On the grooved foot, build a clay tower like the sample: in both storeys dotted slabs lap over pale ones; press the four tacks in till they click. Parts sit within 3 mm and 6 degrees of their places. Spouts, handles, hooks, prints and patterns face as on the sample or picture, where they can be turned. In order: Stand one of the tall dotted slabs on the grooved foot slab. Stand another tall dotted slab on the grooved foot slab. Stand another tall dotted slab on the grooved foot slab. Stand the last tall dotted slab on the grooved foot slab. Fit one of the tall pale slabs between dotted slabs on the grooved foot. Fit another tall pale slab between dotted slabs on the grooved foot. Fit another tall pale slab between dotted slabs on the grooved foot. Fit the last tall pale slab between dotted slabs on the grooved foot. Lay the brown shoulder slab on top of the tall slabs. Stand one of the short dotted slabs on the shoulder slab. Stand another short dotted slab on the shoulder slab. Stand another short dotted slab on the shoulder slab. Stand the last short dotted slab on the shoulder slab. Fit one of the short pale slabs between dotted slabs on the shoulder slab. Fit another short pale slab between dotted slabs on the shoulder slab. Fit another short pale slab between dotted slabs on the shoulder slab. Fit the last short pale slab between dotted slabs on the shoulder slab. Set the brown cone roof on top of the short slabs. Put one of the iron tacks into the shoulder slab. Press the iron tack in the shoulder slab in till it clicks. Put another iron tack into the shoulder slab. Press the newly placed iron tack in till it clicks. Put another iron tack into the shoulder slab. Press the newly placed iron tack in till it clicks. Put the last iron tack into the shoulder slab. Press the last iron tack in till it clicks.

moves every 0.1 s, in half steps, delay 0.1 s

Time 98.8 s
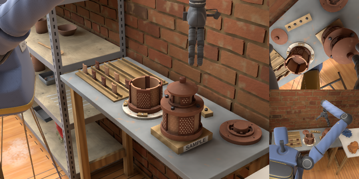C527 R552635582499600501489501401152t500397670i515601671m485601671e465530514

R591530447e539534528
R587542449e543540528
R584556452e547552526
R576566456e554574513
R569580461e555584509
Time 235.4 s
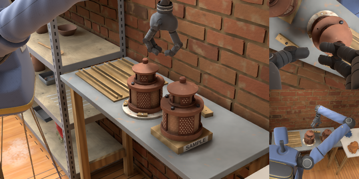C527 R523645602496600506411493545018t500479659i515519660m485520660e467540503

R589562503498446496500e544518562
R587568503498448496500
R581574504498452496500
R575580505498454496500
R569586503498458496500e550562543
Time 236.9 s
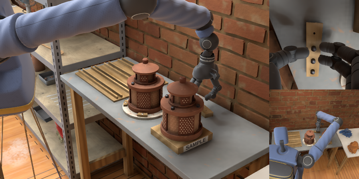C527 R564698602496600498407496465018t500479659i515519660m485520660e494570531

R498528502e515552492
R498532500e514546495
R498522500
R496512502
R496506502
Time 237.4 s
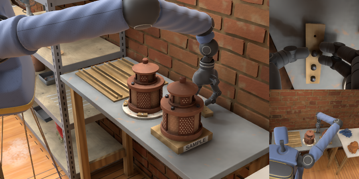C527 R564705602496600498406496465018t500479659i515519660m485520660e496577529

R498502502
hold
hold
hold
Rt500505500i500495500m500495500
hold
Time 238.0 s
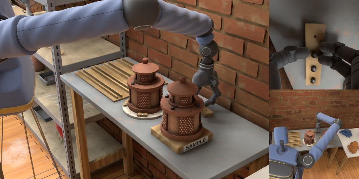C527 R564706602496600498406496465016t500480659i515519660m485519660e496578530

Rt500505500i500495500m500495500
Rt500504500i500495500m500495500
Rt500503500i500495500m500495500
Rt500503500i500495500m500499500
Rt500499499i500495500m500500499
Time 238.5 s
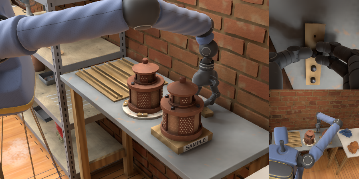C527 R564706602496600498406496465005t500485659i515511660m485514661e496578530

Rt500501499i500500499m500498499
Rt500502498i500500499m500496498
Rt500503498i500500499
Rt500504498m500496498
hold
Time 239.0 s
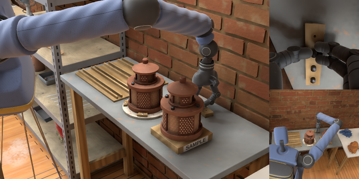C527 R564706602496600498406496465004t500485659i515509659m485514660e496578530

Rm500495498
hold
Ri500499499
R498490502
R498478502t500504498
R496458500i500499500
R492436499500498500500m500494498
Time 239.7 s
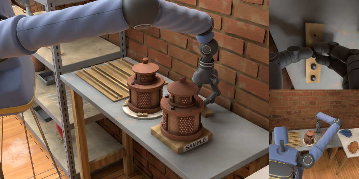C527 R564703602496600498406496465003t500485659i515508658m485514661e496577529

R480418498500494500500
R463412494498490500500t500505497i500499500m500494497
R444414487498486500500e471446471
R430422485500480500500m500493497e466448461
R422432484500476502500
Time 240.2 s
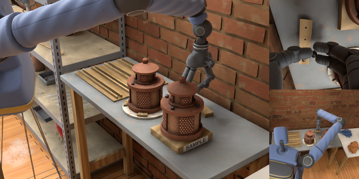C527 R553681599498600498411497455002t500485659i515507658m485514661e487562521

R416442480498476502500
R412450481498476502500
R408456481500474502500e465472451
R406468481500472502500e465476451
R408482481498472502500e469486455
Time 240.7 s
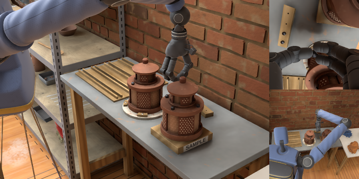C527 R533669595498600497422497437002t500485659i515507658m485514661e479554509

R426500485498478502500e483500468
R459520494e498512482
R484526500500496504500
hold
hold
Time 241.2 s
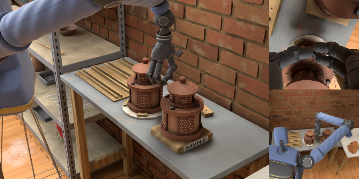C527 R520672592497600497431496428002t500485659i515507658m485514661e475553502

hold
hold
hold
R491500509
R481502514
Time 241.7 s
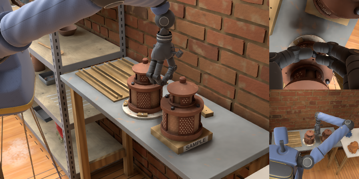C527 R520672592497600497431496428002t500485659i515507658m485514661e475553502

R478500518
R478500518
R478504518
R479508516
R487512511
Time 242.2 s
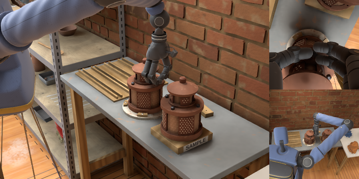C527 R515673597497600497431496428002t500485659i515507658m485514661e476553504

R494512505
R498510502
R498506502
R498502502
hold
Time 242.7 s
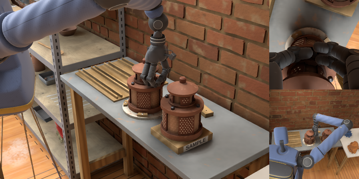C527 R514676598497600497431495428002t500485659i515507658m485514661e477555505

R496498500
hold
hold
hold
Rt500503499m500496498
Rt500499500m500499500
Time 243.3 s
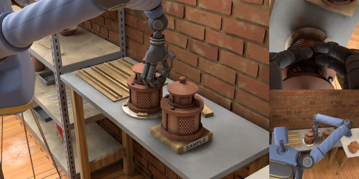C527 R514677597497600497431496428002t500485659i515507658m485514661e477555505

Rt500498500i500502500m500502500
R498498502t500497500i500503500m500503500
Rt500496500i500505500m500505500
Rt500495500i500510501m500506500
Ri500509501m500504499
